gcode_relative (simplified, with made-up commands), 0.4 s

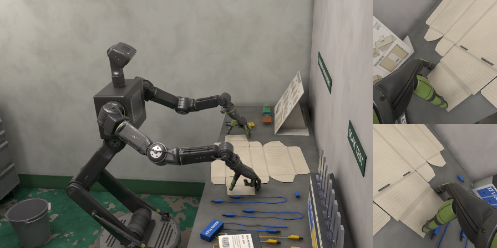R 670 -296 22, -11 -2 -99, 94 34 -11, 96, tips 15 -12 123, 24 105 124, 5 107 126, -10 40 66, -21 39 60. L 600 261 22, -13 1 -99, -99 9 13, 96, tips 15 12 123, 24 -105 125, 6 -109 125, -9 -40 67, -21 -39 60. Base. Camera 780 -1768 992, -21 89 -40, 98 20 -7

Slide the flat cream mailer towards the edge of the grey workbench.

T1 G91 G1 X-35.0 Y1.6 Z-1.1 A-0.1 B0.3 C-1.8 S96.0
T1 M100 (middle) 0.2 -1.3 -1.2
T2 G91 G1 X-18.6 Y3.1 Z0.0 A-0.1 B0.2 C-1.8 S96.0
T2 M100 (middle) 0.5 0.1 -0.2
